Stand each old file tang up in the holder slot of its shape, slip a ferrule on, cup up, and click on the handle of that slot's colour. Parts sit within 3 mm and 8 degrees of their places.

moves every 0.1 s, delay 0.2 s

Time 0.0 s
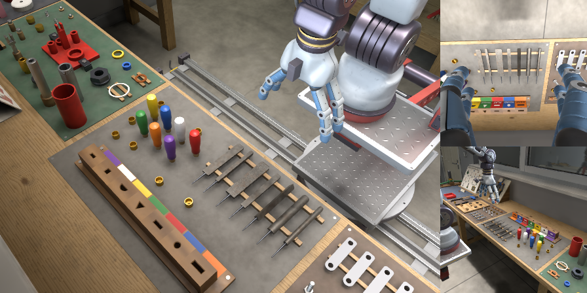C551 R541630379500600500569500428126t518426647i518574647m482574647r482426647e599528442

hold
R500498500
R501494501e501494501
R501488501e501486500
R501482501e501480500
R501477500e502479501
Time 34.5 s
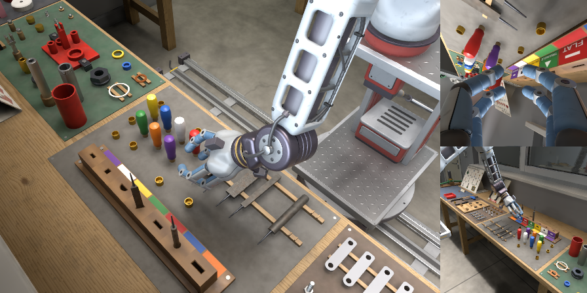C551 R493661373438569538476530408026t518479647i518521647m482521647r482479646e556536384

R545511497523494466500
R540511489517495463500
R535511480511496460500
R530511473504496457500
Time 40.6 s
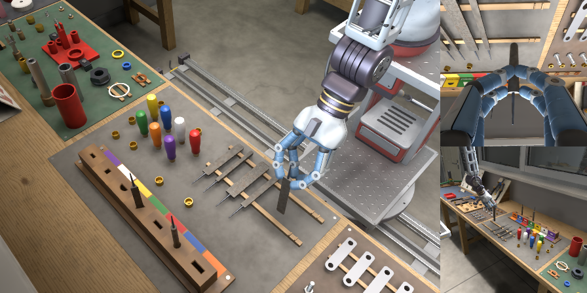C551 R537655357462585463570500428000t518495646i518508646m482516646r482483647e574511399

R454493465491500509500
R455496466492501508500
R459498469493501507500
R465499474494500506500
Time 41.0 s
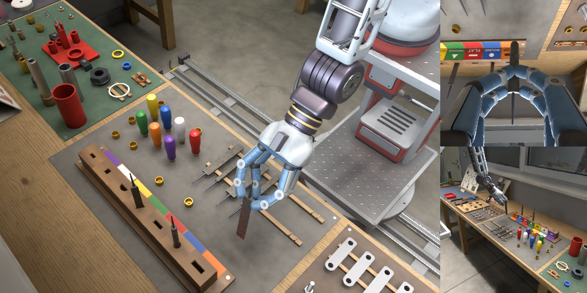C551 R514650340451573452570500428000t518495646i518508646m482516646r482483647e565518396

R472500478496500505500
R481501485497500504500
R488501490
R494500495499500501500
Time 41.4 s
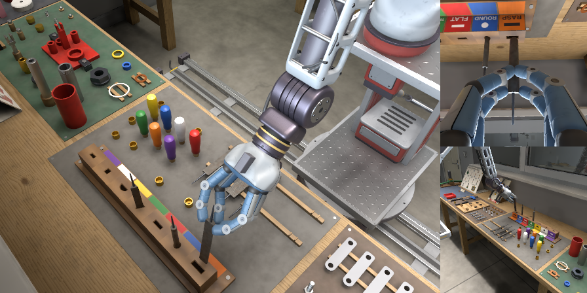C551 R501649330446566448569500428000t518495646i518508646m482516646r482483647e560523393

R498500498
R500500500
R500500500
hold
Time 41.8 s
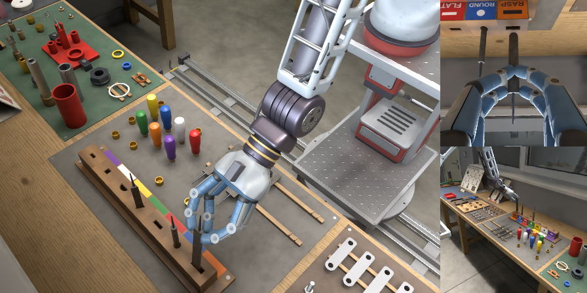C551 R498649327444564447569500428000t518495646i518508646m482516646r482483647e559526392

hold
Rt500502498
hold
Rt500502499
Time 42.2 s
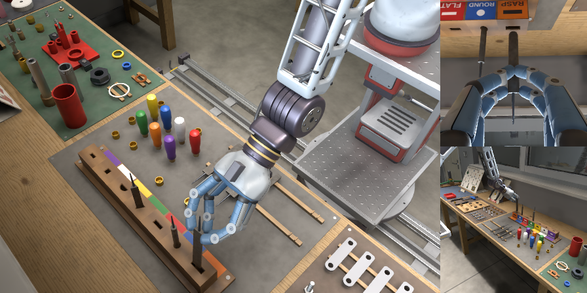C551 R498650327444564447569500428000t518495646i518508646m482515646r482483647e559526392

R500500500500501500500
hold
R501502500500503500500
R501503500500504500500
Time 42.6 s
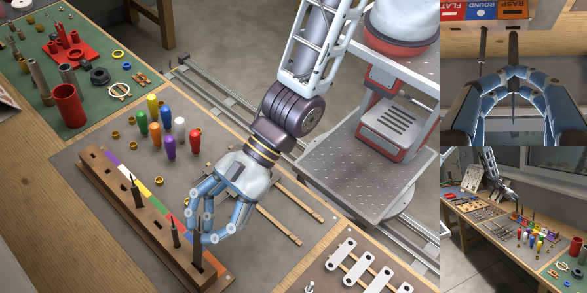C551 R498650327444564447569500428000t518495646i518508646m482515646r482483647e559526392

R502503499500505500500
R502503499500505500500
R501505499500504500500
R500507500500503500500
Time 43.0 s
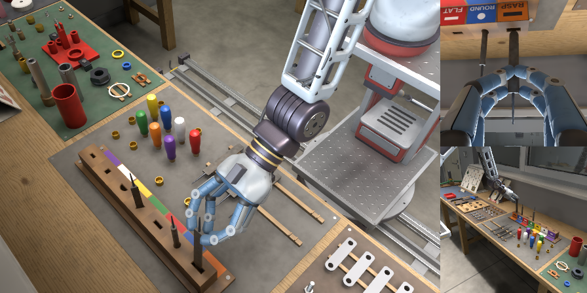C551 R498651327441564450565500424000t518495646i518508646m482515646r482483647e560526390

R500507500
R500505499
hold
hold
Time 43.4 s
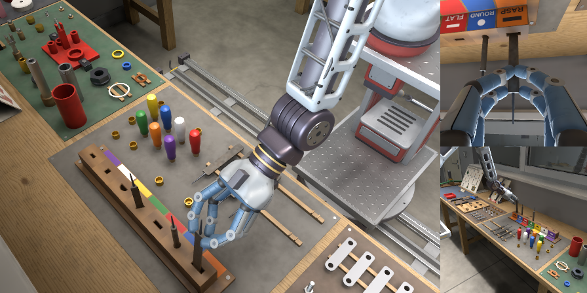C551 R498653327439564453562500421000t518495646i518508646m482515646r482483647e560529388

hold
R500501500t500503499
R499502499
R497503497
R496504496
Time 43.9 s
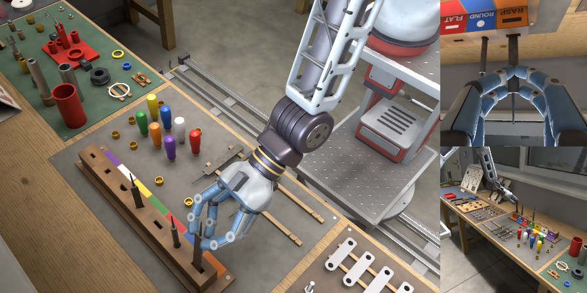C551 R498654326439564453562500421000t518495646i518508646m482515646r482483647e560529387

R496508496
R497512497
R498516498
R499519499t500502499
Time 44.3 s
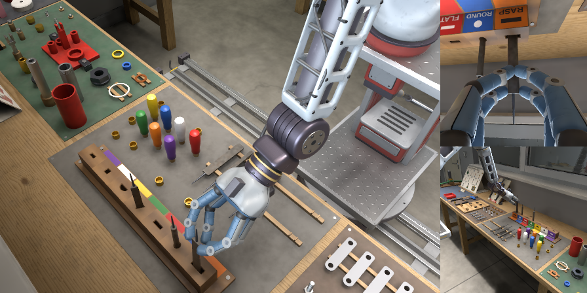C551 R496657325439564453562500421000t518495646i518508646m482515646r482483647e558532386

R500515500t500497500i500501499m500498499r500502499
R500509500t500488500i500510500m500503500r500498499
R500503500t500483501i500515501m500507501r500494500
Rt500486500m500507500r500494500
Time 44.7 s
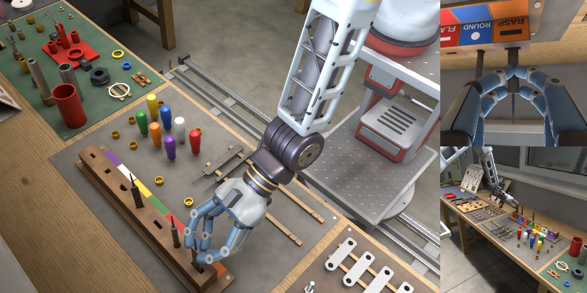C551 R496664324439564453562500421000t518493646i518509646m482516646r482483647e556537383

Rm500505500
Rt500498500r500498500
hold
hold
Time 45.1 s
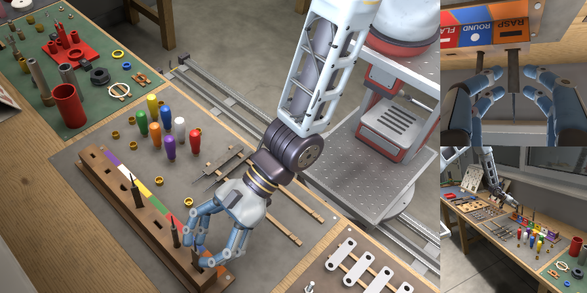C551 R496664324439564453562500421030t518477646i518523647m482523647r482477647e556538383

hold
R504496503499501499500
R507491507498503495500t500502500i500497500m500498500r500502500
R511483511496509486500t500505500i500494500m500495500r500505500
R512478514494514477500t500505500
R508480511495514477500t500501500i500498499m500498500r500502500
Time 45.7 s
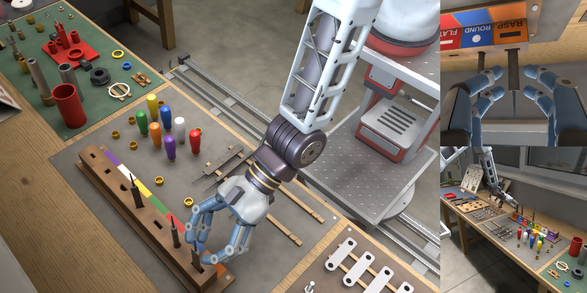C551 R498662326440565453560497420029t518478647i518523647m482523647r482477647e557536384

R503488507497512482500t500504498i500493497m500494498r500506498
R501491504498511485500t500501500i500499500m500499500r500501500
R500490504497511485500t500502499i500497499m500497499r500503499
R500491503497511484500t500506498i500492497m500491497r500509497
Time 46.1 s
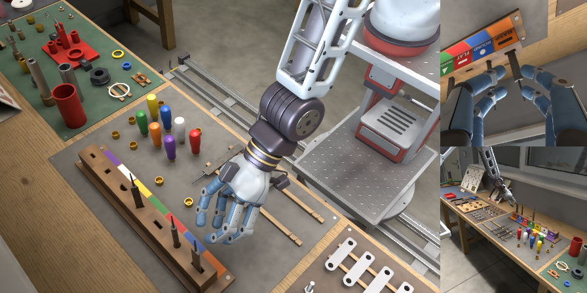C551 R502655330454578458539476411018t518482646i518517646m482518646r482482646e559525392

R498490502498514483500t500511496i500484494m500484494r500516494
R495488500500519480500t500497502i500505502m500503502r500497502
R492486499502523478500t500494503i500509504
R488486496504527478500
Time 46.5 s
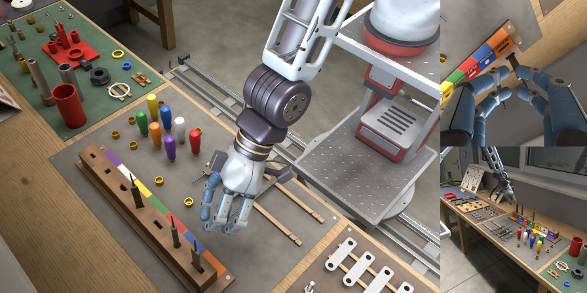C551 R502651332466586463515466407002t518489644i518508643m482509643r482491643e559521396

R485488492507532478500i500504501r500496501
R482492489510534480500m500501500
R480496487512533483500
R482506488511527488500
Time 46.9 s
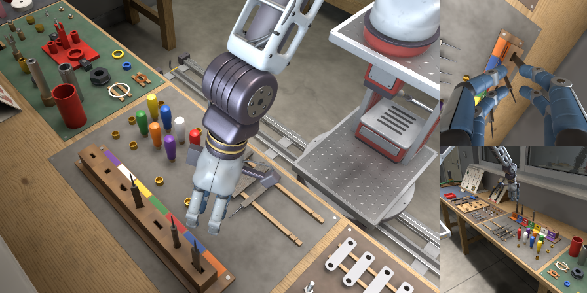C551 R497646331484596478467474409016t518484647i518516647m482517647r482484647e556524396

R487518490509519493500
R493522494506511496500
R497520497502505498500
R500512500
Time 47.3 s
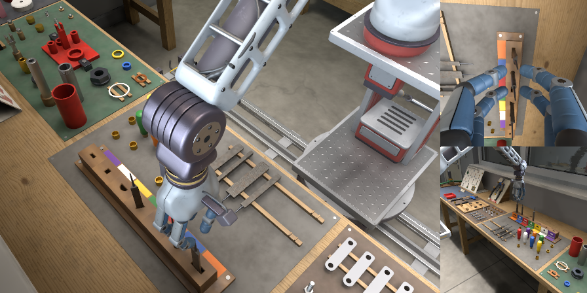C551 R490648326498600497431496428017t518483647i518517647m482517647r482483647e548540388

R500506500
R500501500
hold
hold
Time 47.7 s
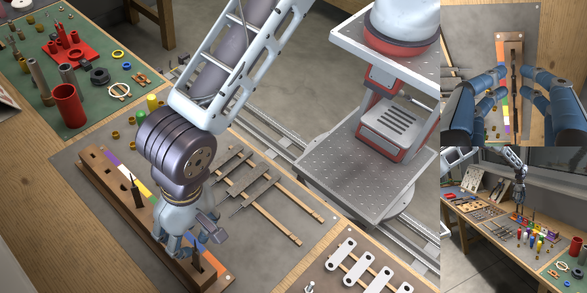C551 R490654326499600499428499431017t518483647i518517647m482517647r482483647e546546386

R501503500
R501508500
R501513500501500500500
R501516500t500502500i500498500m500498500r500502500
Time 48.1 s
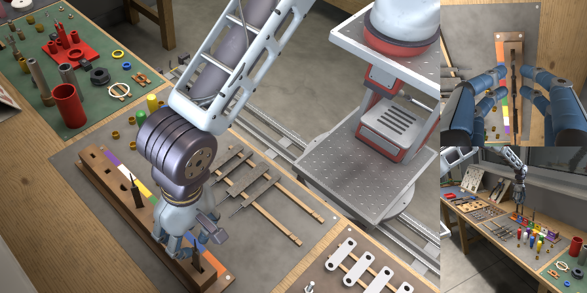C551 R490655326499600499428499431017t518483647i518517647m482517647r482483647e546546386

R501513500t500505500i500495500m500495500r500505500
R500508500t500505500r500505500
Rt500505500i500495500m500495500r500505500
Rt500505500i500495500m500495500r500506500
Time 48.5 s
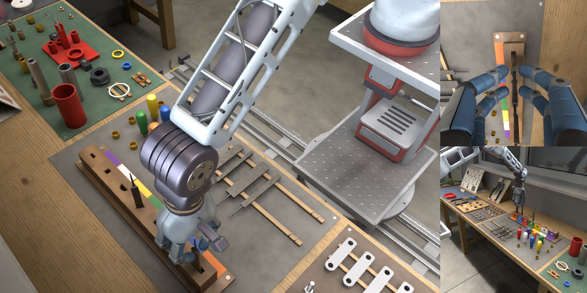C551 R490661326499600500428500431009t518488647i518513647m482513647r482487647e545549384

Rt500505500i500495500m500495500r500506500
Rt500500499i500499500m500495500r500506500
Rt500503498i500496498m500498499r500502499
Rt500509496i500487494m500491495r500509495
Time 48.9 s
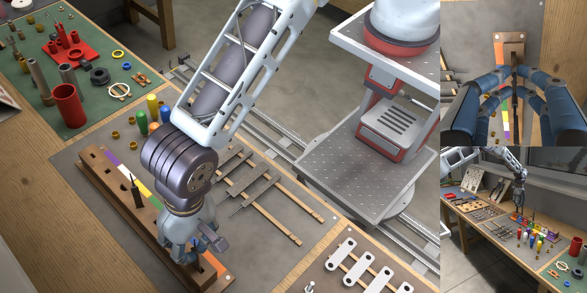C551 R490661326499600500428499431004t518491648i518511648m482508647r482492647e545549384

Rt500516493i500479490m500482490r500518490
Rt500519491i500474486m500478487r500522487
hold
Rt500517491
hold
R500496500
R500491500
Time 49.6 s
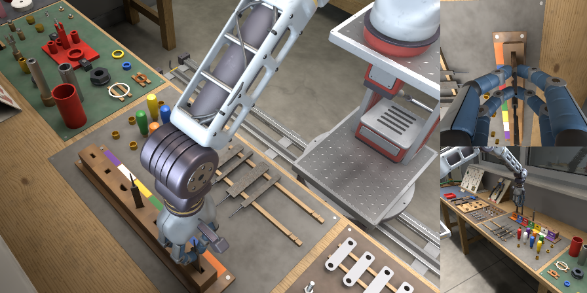C551 R490661326499600500428500431001t518492646i518510647m482505645r482495645e545550384

R500481500
R500473500
R500470500
R500473501500502500500
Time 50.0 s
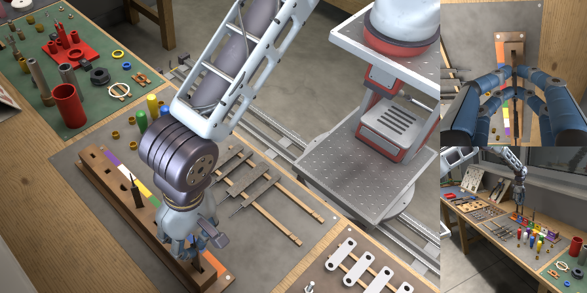C551 R490655326499600500428499431002t518492646i518510647m482505645r482495645e546547385

R501479503500505500500
R501485506500508499500
R501487511500515499500
R500484516500522500500
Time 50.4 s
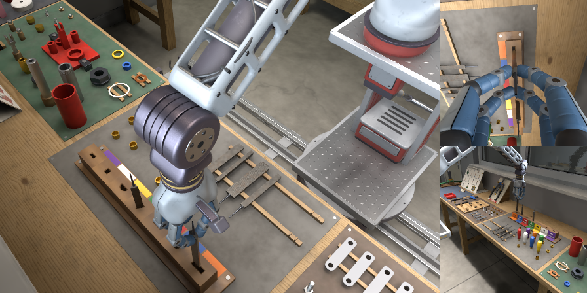C551 R490645327499600500424499434001t518492646i518510647m482505645r482495645e548541387

R498481521500529500500
R495481524500535500500
R493483526500541500500
R491487527501544500500
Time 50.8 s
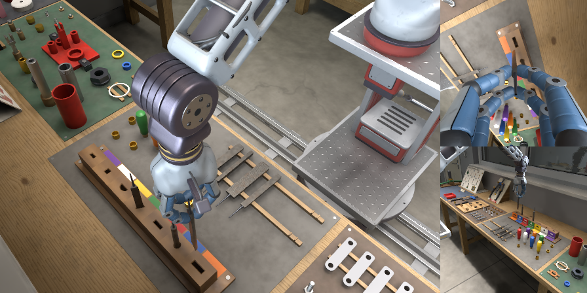C551 R490638334500600500406500466001t518492646i518510647m482505645r482495645e549534392

R488491526501546499500
R486495524500547500500
R485498521500547500500
R484500519500547500500
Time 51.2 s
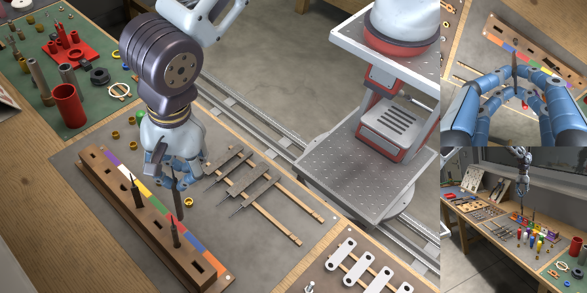C551 R485633347500600500408500540001t518492646i518510647m482505645r482495645e548528401

R481502517500548500500
R480503516500548501500
R479506515501547501500
R477507514500547500500
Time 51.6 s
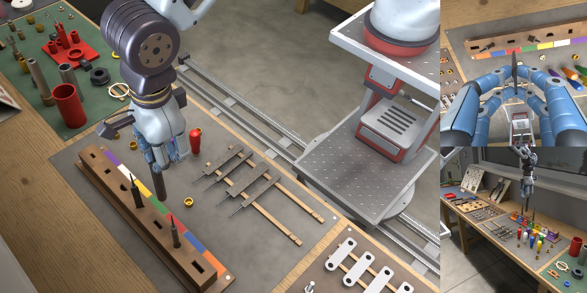C551 R478634354500600500449501586001t518492646i518510647m482505645r482495645e545528404

R474510513500546500500
R472511513500545501500
R472514511500542501500
R473515510500537500500
